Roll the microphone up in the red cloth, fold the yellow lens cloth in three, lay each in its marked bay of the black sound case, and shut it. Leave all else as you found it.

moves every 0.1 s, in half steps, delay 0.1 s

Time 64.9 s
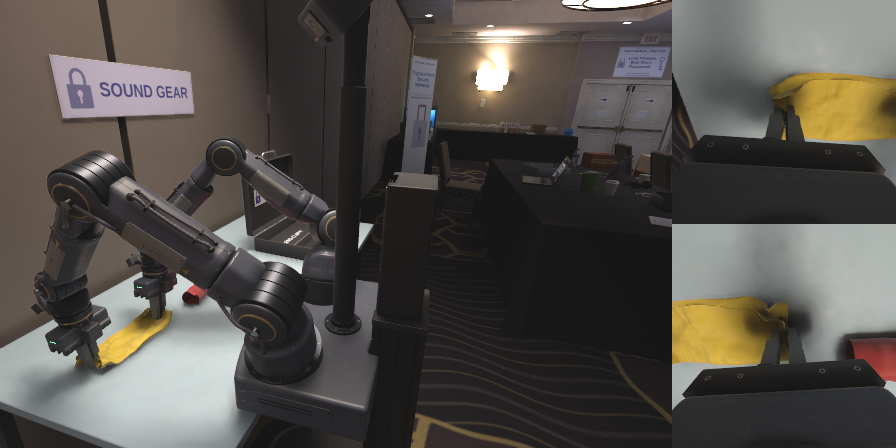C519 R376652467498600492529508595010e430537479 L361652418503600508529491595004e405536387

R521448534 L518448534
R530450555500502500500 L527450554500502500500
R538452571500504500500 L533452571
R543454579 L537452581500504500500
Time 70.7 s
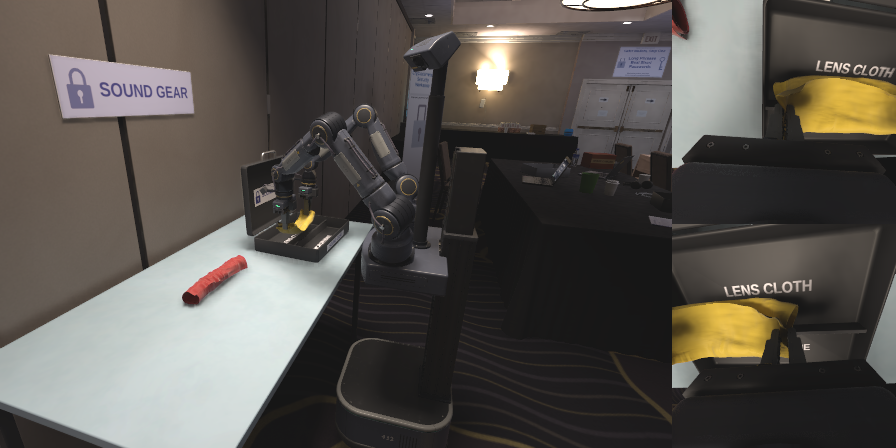C519 R469625634496600493533508594010e530515630 L452625586502600508533491594004e494522532

R505512569503502508500 L502512568503502508500
R500522568503502508500 L494522567504500509500
R488534554504500509500 L485536553504500509500
R477548534504500509500 L478550536504502509500
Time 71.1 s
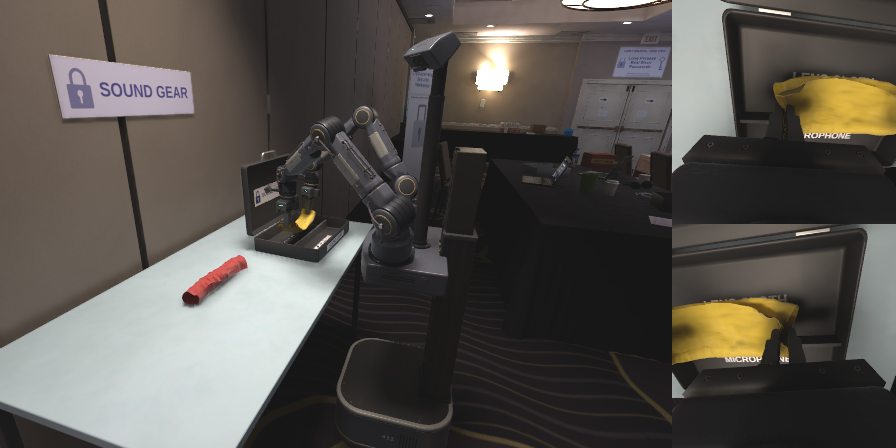C519 R469630648490599494534509594010e530517636 L451630600497599510535491593004e493526541

R476556518504500509500 L476556518504500509500
R479558509503500508500 L478556507503500508500
R486552504502500506500 L485550503502500506500
R494544502 L493544500
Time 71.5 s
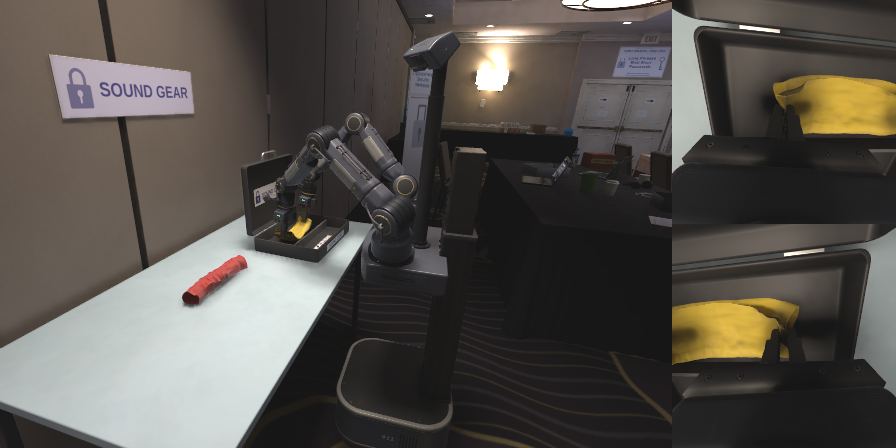C519 R463642652485599496533509594010e522524640 L446642604491599512536492593004e489534549

R497534499 L499538498
R501524497 L500526500
R502516499 L502516499
R503508498 L502506499
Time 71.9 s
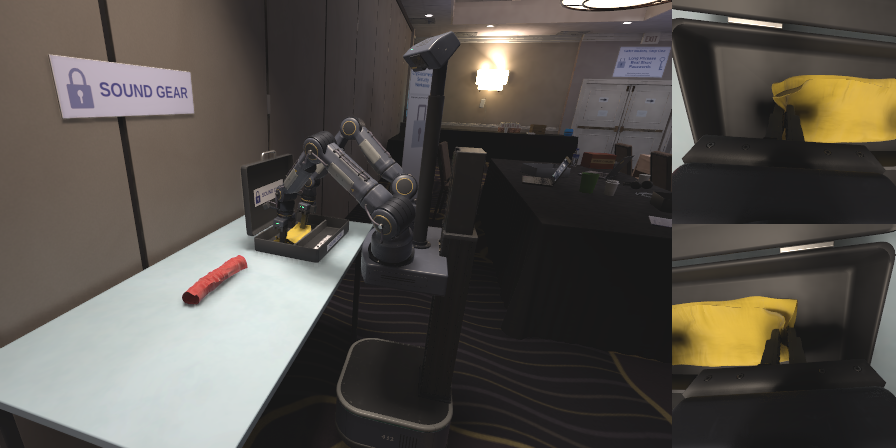C519 R463650653484599496533509594010e518528642 L445650605490599512536492593004e487538552

hold
R502498499
hold
hold
hold
L501498497
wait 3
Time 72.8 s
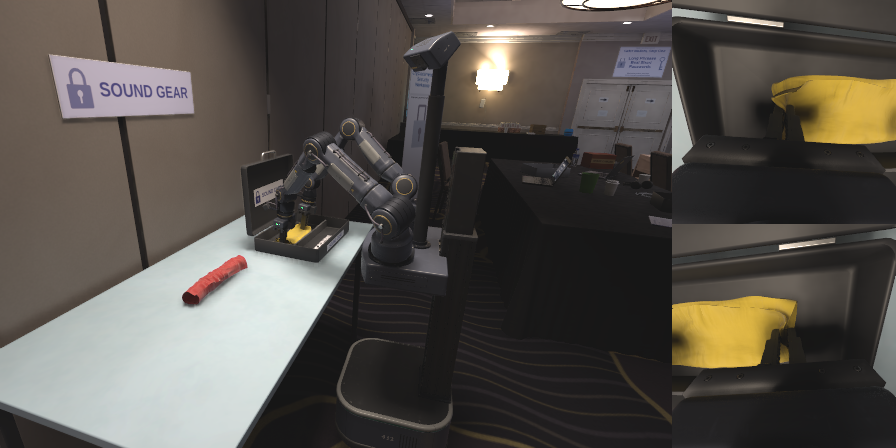C519 R463650653484599496533509594010e517529642 L445650604490599512536492593004e487539552

R502498499500500500519 L501498497500500500540
R502496499 L501496497500500500540
R503492501 L501494497500500500540
R503490501 L502490496500500500540
R501484502 L501484494501500502540
R503476501 L499476496501500502540
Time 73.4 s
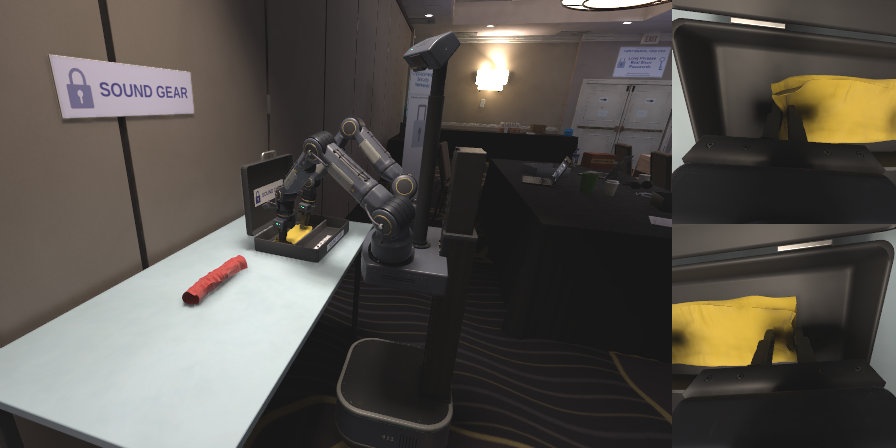C519 R463649653484599496533509594029e518528642 L445649604490599512536492593017e487538551

R503462501 L502462496500500500535
R504448499 L504448495
R514434500 L508434487
R525424505502496499500 L510428476500504500500
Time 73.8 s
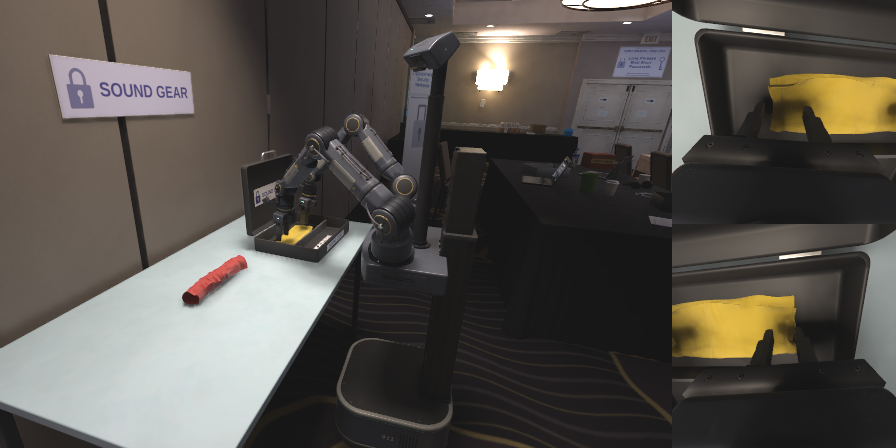C519 R463641654484599496533509594029e522524641 L445641603490599513536492593061e489534549

R534424508504486499500 L504434459500516500500
R541432514507474500500 L492450441497528499500
R539440519509458499500 L472470425494544499500
R538450525511446498500 L458488415493556500500
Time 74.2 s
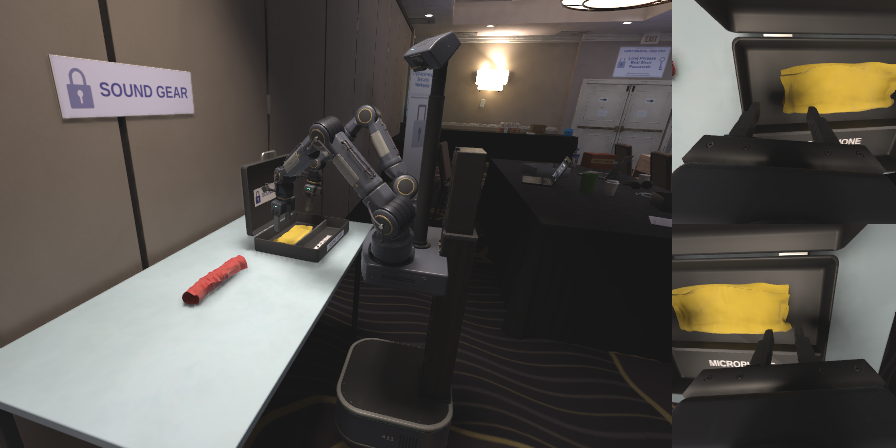C519 R470626656484599498523506597029e535515641 L445628595491599513546492588066e492525538

R537456526512442499500 L448496412491560501500
R538456525512442499500 L448496412492562503500
R539454527513442498500 L449496409494562502500
R537454526513440498500 L448498407493562500500
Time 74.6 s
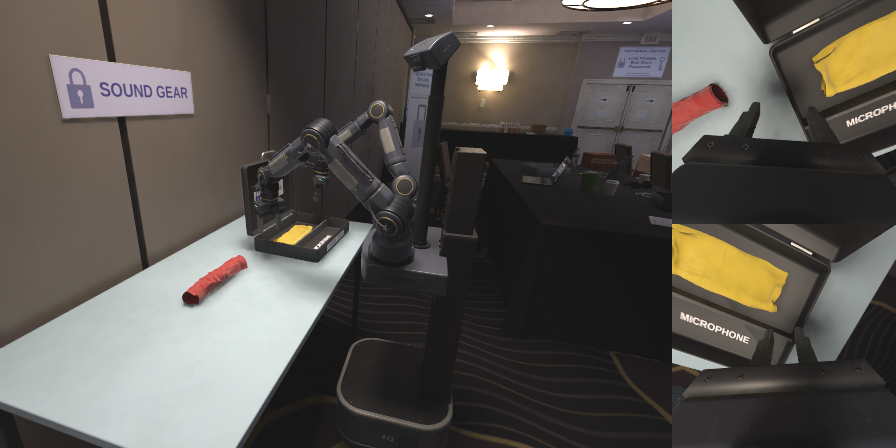C519 R478615662485599499481498598029e548511644 L434626576496599510580497560066e486528524

R536458524512442499500 L448498412491562501500
R537456526512440499500 L447498410491564501500
R539456527513442498500 L448496412494562502500
R537456526513442498500 L448498412494560502500
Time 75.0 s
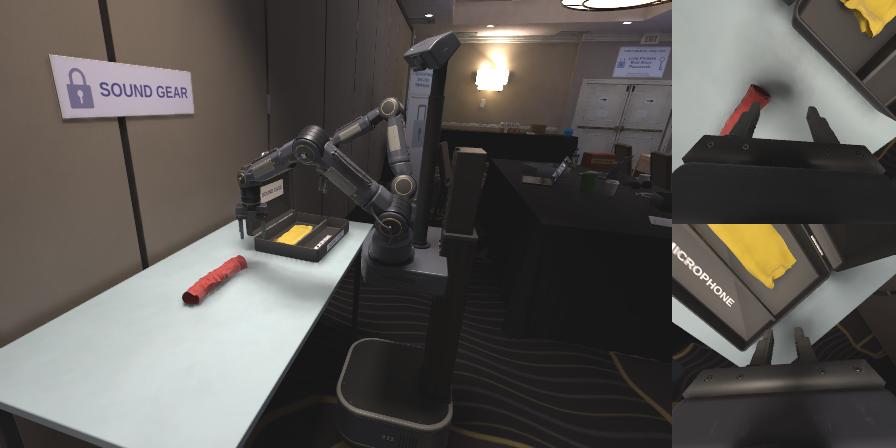C519 R486605668485599502439489579029e560508645 L422626556499600505599500516066e481533513

R536458524512444499500 L453498423494554502500
R532460522512448499500 L463498438494544502500
R526470517509460499500 L479498461496528501500
R518480512504474499500 L489498481498514501500
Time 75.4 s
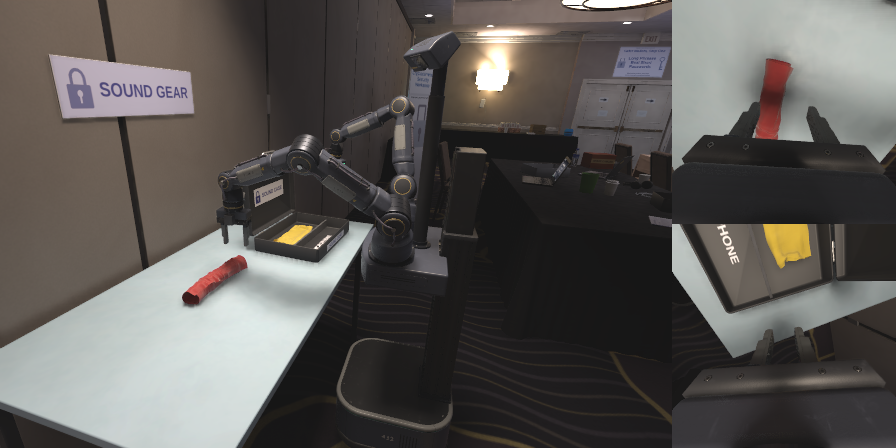C519 R494596673484599505413483546029e570507644 L412625540500600501597500476066e478539506

R508492504503488501500
hold
R502498499500500500500
L502498499
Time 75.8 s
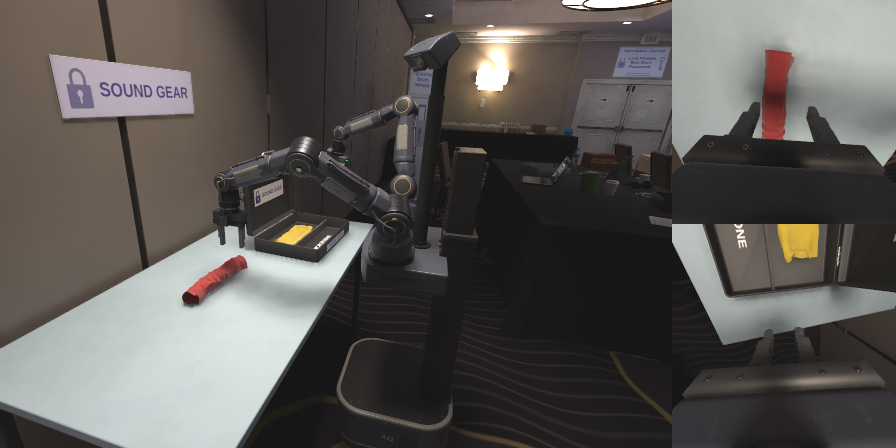C519 R496594675484598506408483534029e573507644 L411625537500600500595500470066e477540505

hold
L501500497500500500519
L496508491
L489522481
L478538467500502500500
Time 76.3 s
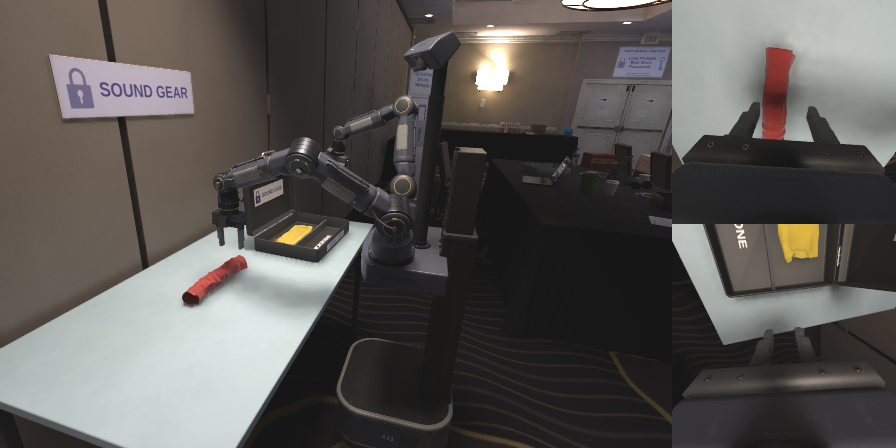C519 R496594675484598506408483534029e573507644 L410627536500600500595500470066e477540505

L470550455
L470556452500502500500
L474558455
L481558457
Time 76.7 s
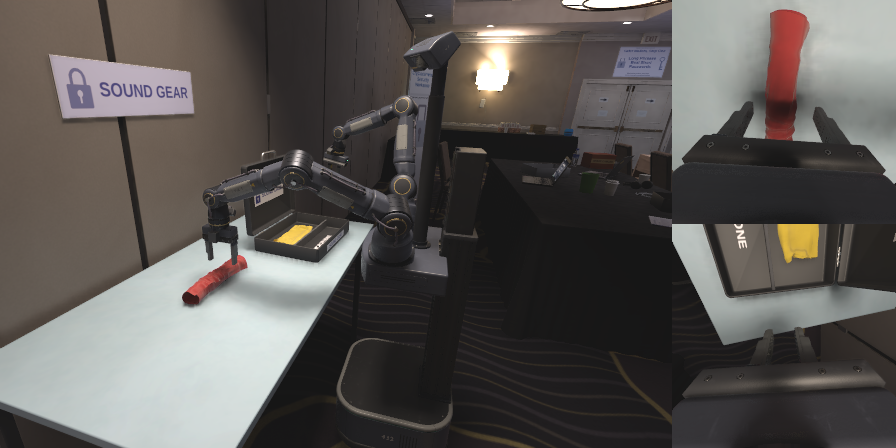C519 R496594675484598506408483534029e573507644 L403638526501600500595500469085e472549503

L488552465
L493546476
L497540485
L500528493
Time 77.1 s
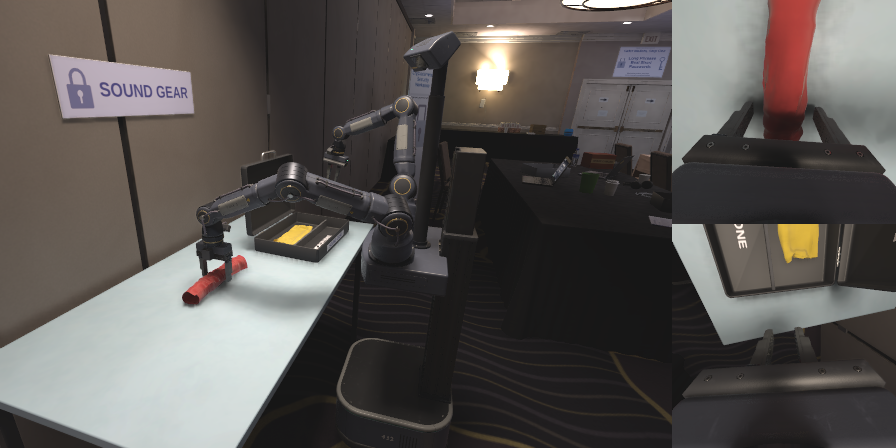C519 R496594675484598506408483534029e573507644 L401650520501600500595499469085e469557500

L502516499
L503506501
hold
hold
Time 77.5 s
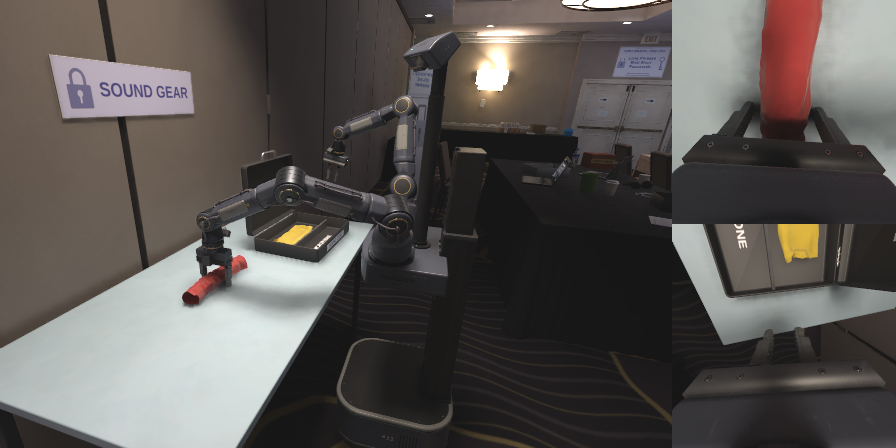C519 R496594675484598506408483534029e573507644 L400654519500600500595500469085e468560500

hold
hold
L501498502
hold
hold
L503498501
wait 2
L502498499498502501460
L502498499498502501460
L501498502500500500460
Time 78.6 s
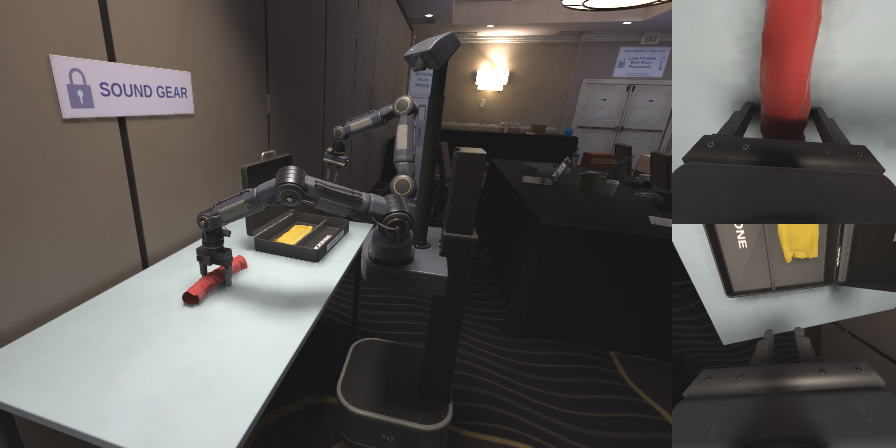C519 R496594675484598506408483534029e573507644 L400653519500600500595500468085e468560500

hold
L503498501501500502460
L502498499501500502460
L502498499500500500460
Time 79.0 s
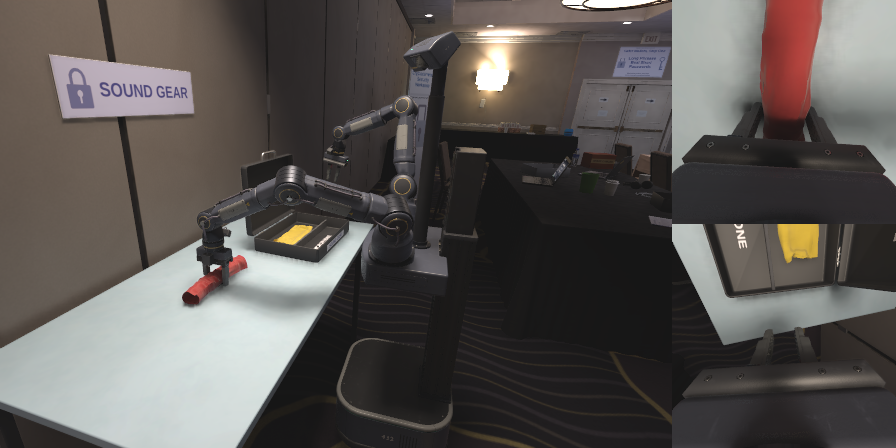C519 R496594675484598506408483534029e573507644 L400653520500600500595500468054e468560500

L502500499500500500490
L502498499500500500490
L502498499500500500490
L503494501500500500490
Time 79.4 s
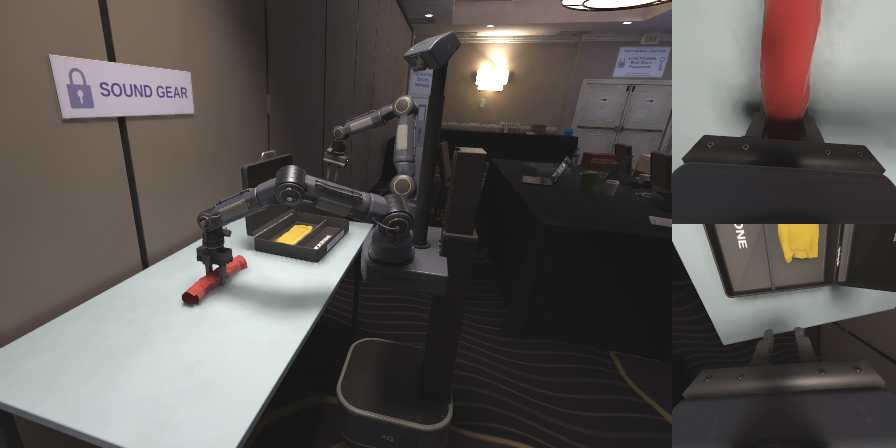C519 R496594675484598506408483534029e573507644 L400653519500600500595500468039e468560500

L503484501
L506464498
L514440496
L528422495
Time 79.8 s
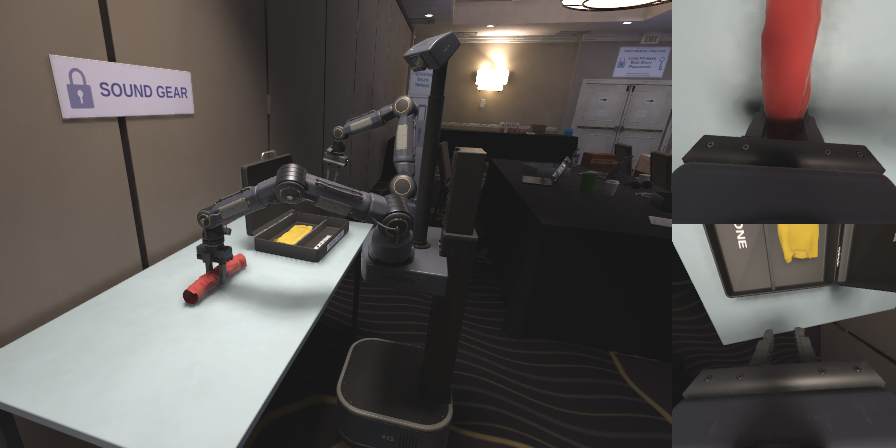C519 R495594675484598506408483534029e573507644 L401650519500600500595500468039e469557500

L541418497
L551430512
L558450533
L566470555e527456504
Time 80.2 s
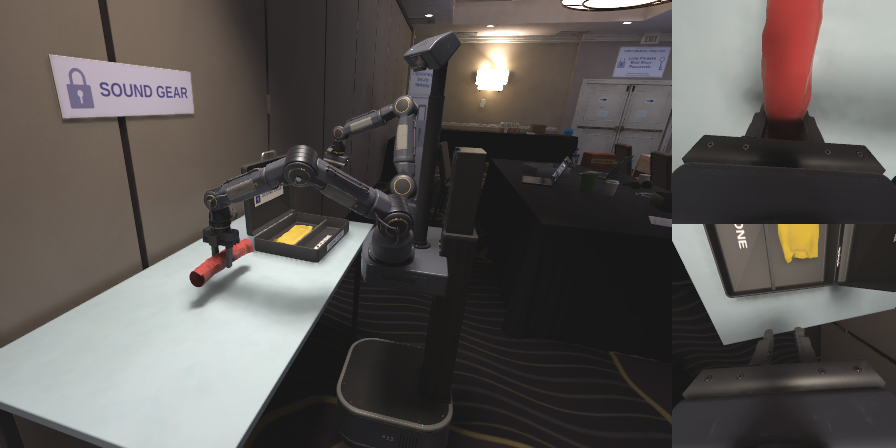C519 R496594675484598506408483534029e573507644 L409634520499600500595501468039e477543497

L567486571
L568492580
L568494580500502500500
L571494580
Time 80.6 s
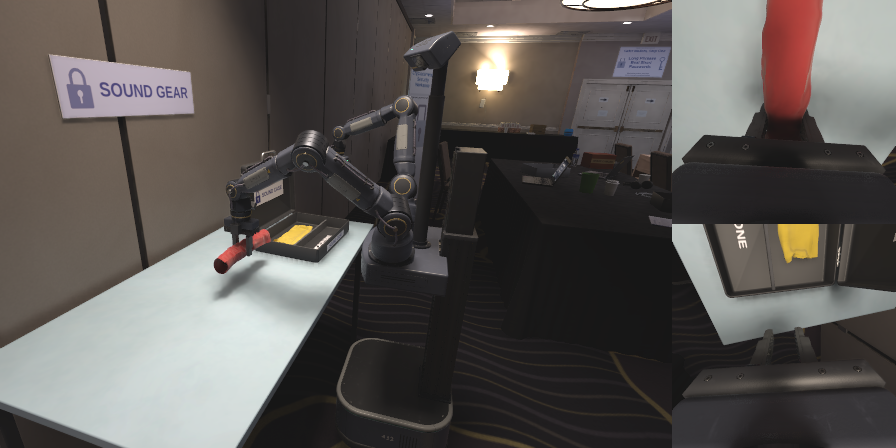C519 R496594675484598506408483534029e573507644 L423631534500600500595500468039e482534500

L569494581
L569494581
L569494581
L568494580502502499500
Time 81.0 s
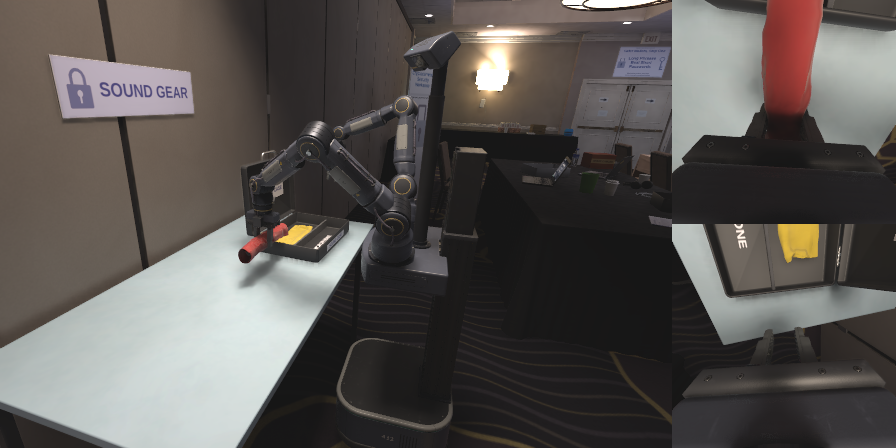C519 R496594675484598506408483534029e573507644 L438630552499600500595501468039e486528507

L568494580
L567496578
L568496580
L569494581
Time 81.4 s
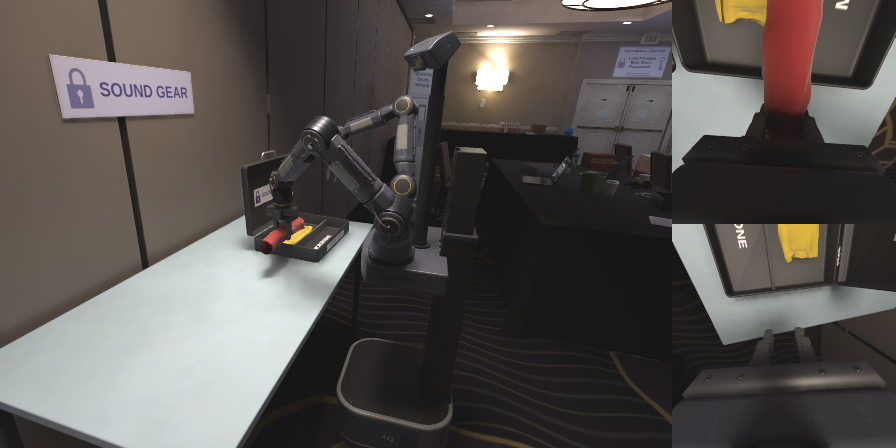C519 R496594675484598506408483534029e573507644 L452630570500600500594500467039e488525517

L568494577500502500500
L568494577
L568494580
L568494580
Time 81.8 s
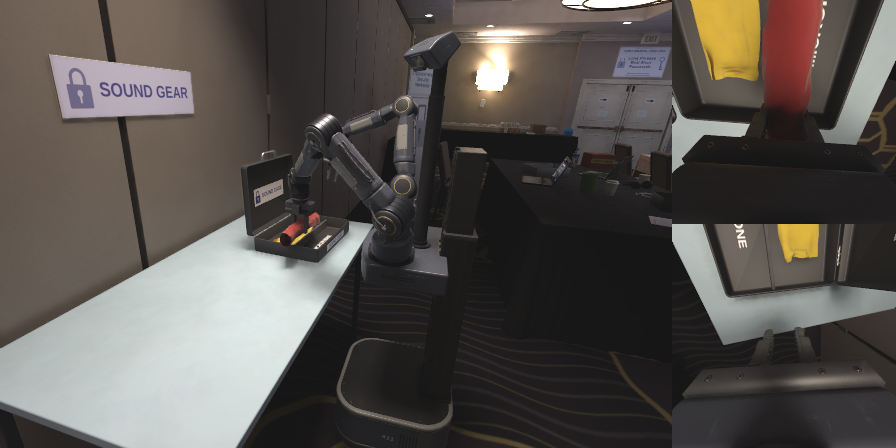C519 R496594675484598506408483534029e573507644 L467629588499600500594501466039e490524529

L565496579
L559504574502502499500
L550514570
L535526556
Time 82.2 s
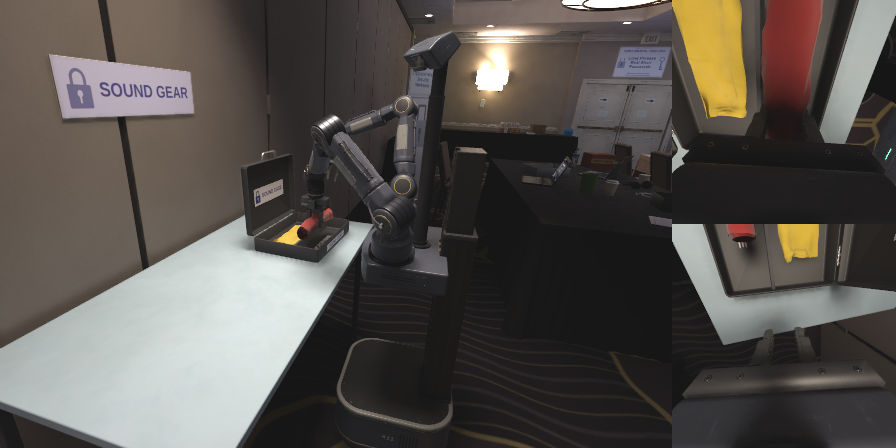C519 R496594675484598506408483534029e573507644 L481629606500600500594500465039e494526543

L523542542
R501498497 L512554525
L505560511
L503558501
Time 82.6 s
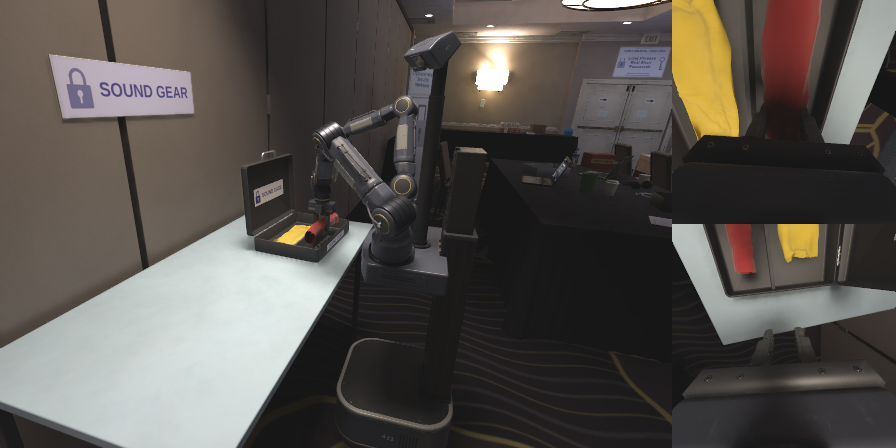C519 R496594675484598506408483534029e572507644 L487639616500600500594500465039e494532554

L505550497
L505534497
L505520497
L504508495
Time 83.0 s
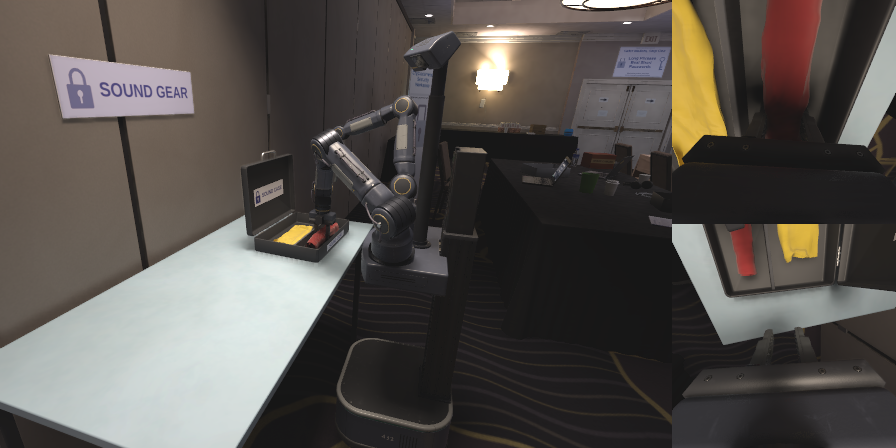C519 R496594675484598506408483534029e572507644 L487650616500600500594500465039e492538559

hold
hold
L502500499
hold
hold
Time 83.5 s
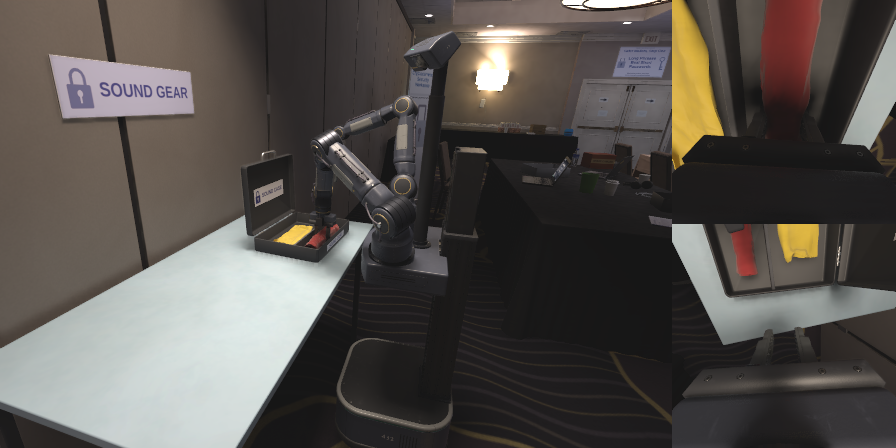C519 R496594675484598506408483534029e572507644 L488651616500600500594500465039e492538559

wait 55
L502498499
hold
hold
L501498497
hold
hold
L502498499
hold
L502498499500500500517
hold
hold
hold
hold
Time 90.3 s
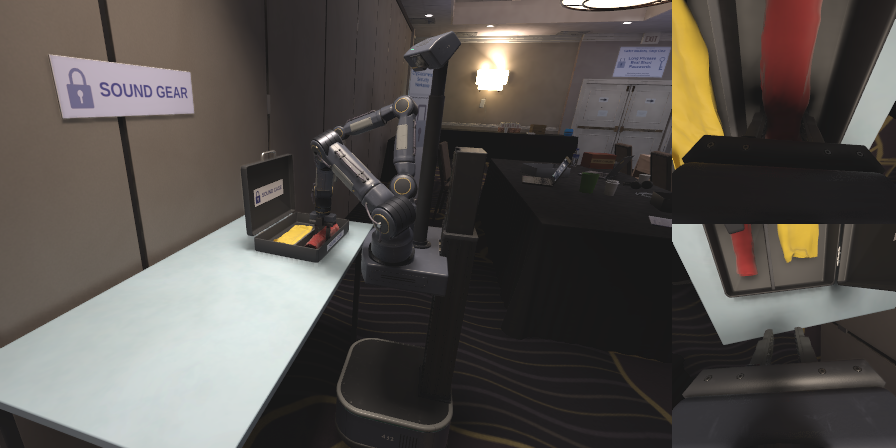C519 R496594675484598506408483534029e572507644 L488651616500600500594500465042e492538560

hold
R501496497 L501498497
R497484499 L501488497
R488468501 L501474494
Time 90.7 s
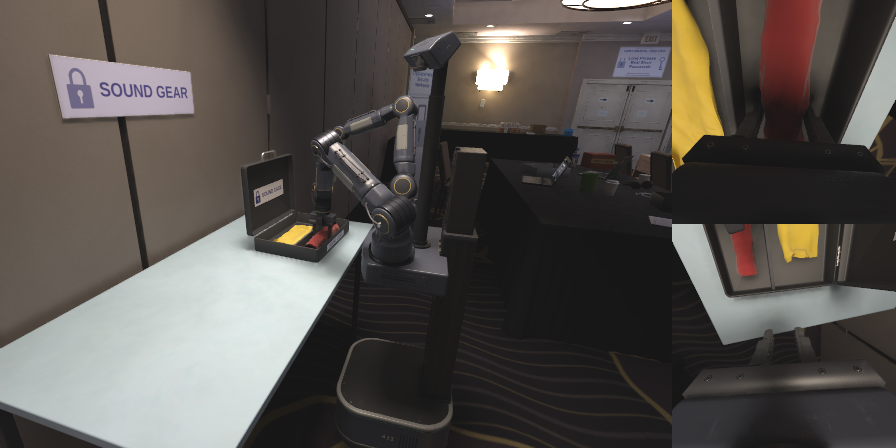C519 R495593675484599506408483534029e572507644 L488651616500600500594500465056e492538559

R478448500 L499452488
R469434494501500502500 L494434480
R457426483502500503500 L487424466
R447426468502500503500 L482424447
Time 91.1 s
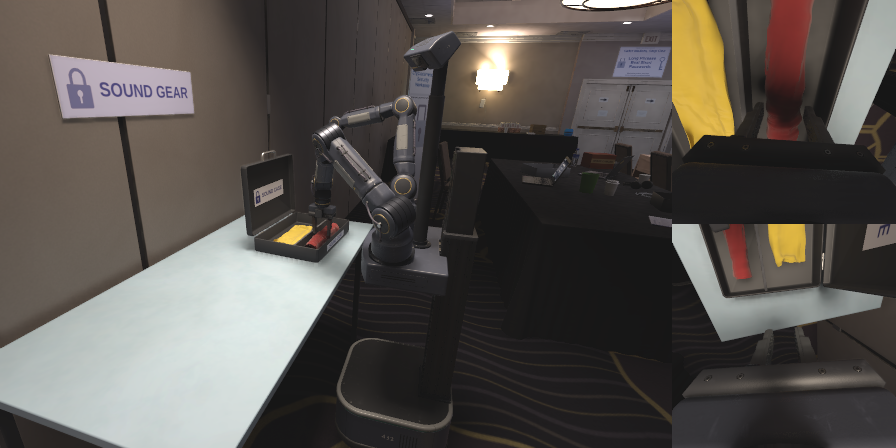C519 R490581675483598506408482534029e572507644 L487639613500600501594500465056e493532554

R439426456502500506500 L472430430504500499500
R435430450502500506500 L466444417509500496500
R434430448503500508500 L460456404514500493500
R434430448503500508500 L454468399519500492500
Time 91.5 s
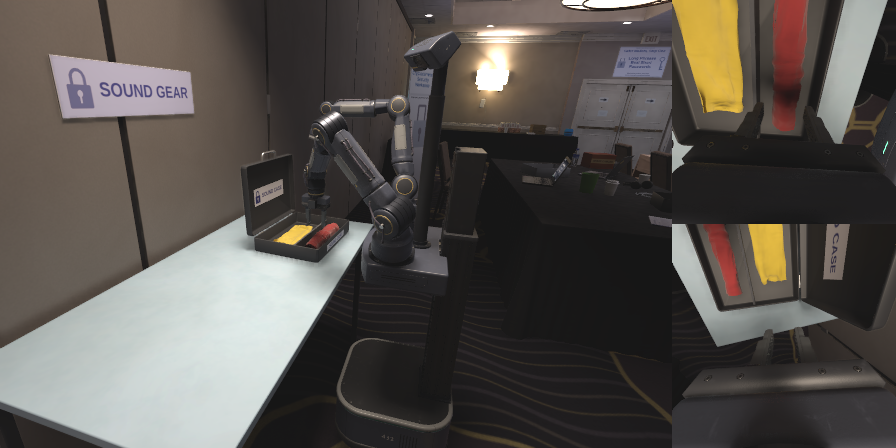C519 R476566665479597507409478534029e566507643 L480625597502600506594500465056e494522535

R434428448503500508500 L452472395522500493500
R434430448502500506500 L450474394523500492500
R435434450502500506500 L450474394522500490500
R429438449504500507500 L449472392521500491500
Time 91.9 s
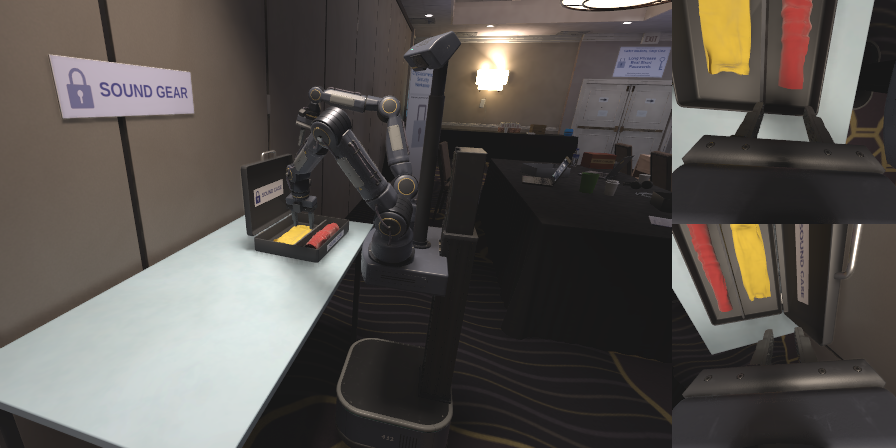C519 R461550654474596509410473534029e554508641 L469619574508597522594500465056e496519507

R427454448503500505500 L455474400520500494500
R421472450 L460478411518500495500
R420490452 L473486438513500494500
R422502456 L484490465507500496500
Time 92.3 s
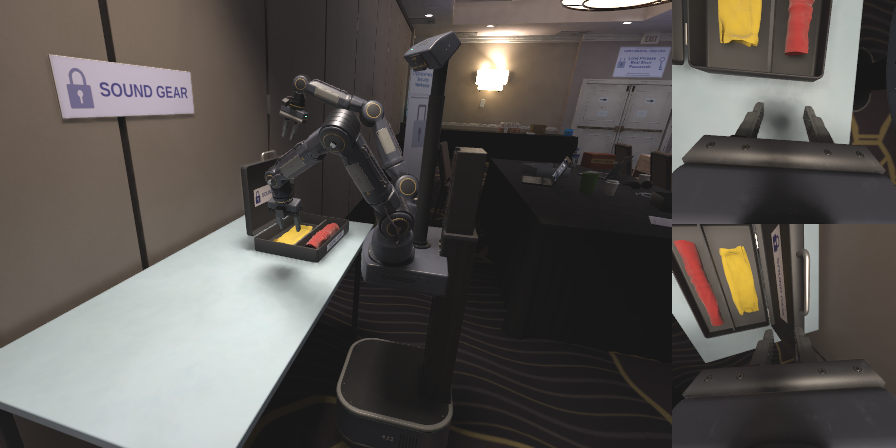C519 R444541643472595511411470533029e536513635 L459614554513592536594501466056e502520488

R442504467 L494494484
R464502483
R486498493
R499500498499500503500
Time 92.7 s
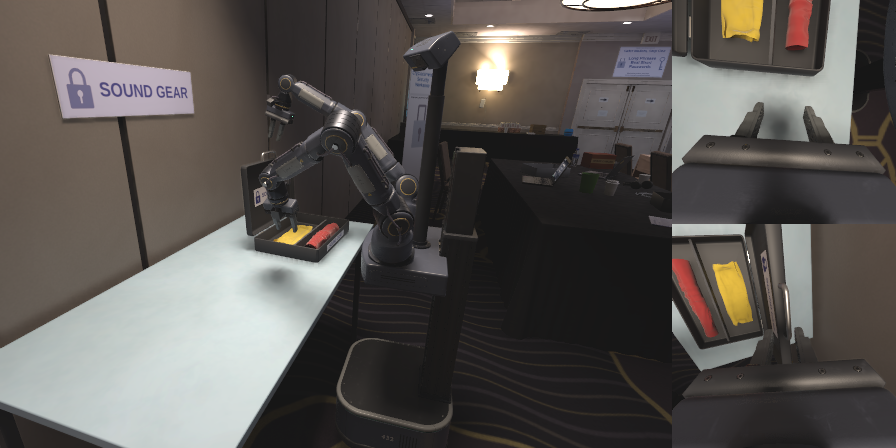C519 R432542637472595511411470533029e519522627 L458613550514591538594500466056e503520486

R503498501
hold
hold
hold
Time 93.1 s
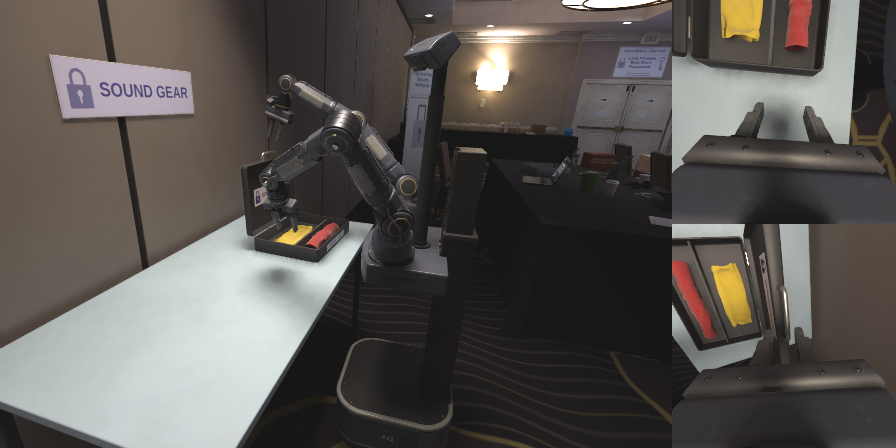C519 R432542636471595510411469533029e518523627 L458613551514591538594500466056e503520486

hold
R506500501
hold
R504500502
hold
